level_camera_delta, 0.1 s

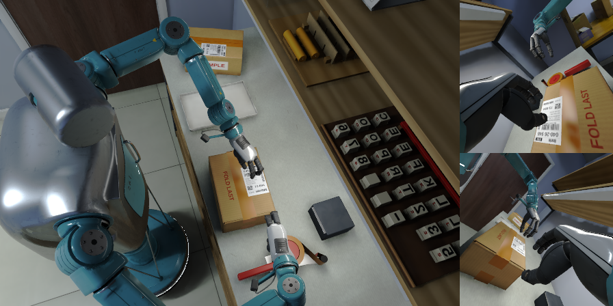R 158 953 273, -4 87 50, -4 -50 86, 52, tips 15 13 124, 21 80 126, 4 81 126. L 104 980 486, 21 95 -24, -65 32 69, 33, tips 12 -23 123, 24 -71 127, 3 -72 127. Base. Camera 1161, 4 87 49, 100 -4 0

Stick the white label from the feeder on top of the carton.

R500500500500500500499t500500500i500500500m500500500 L471484536502489503510t501505500i498495499m500496500 B500500500
